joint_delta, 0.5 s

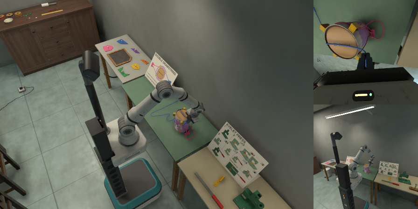R joints 17 39 101 15 53 -31, 550 -102 215, -15 26 -95, 4 -96 -27, 3. Torso joints 611. Base. Camera -224 -936 1718, 33 57 -76, 86 -52 -2

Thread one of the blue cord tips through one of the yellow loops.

R612523536730487487497 B500500500
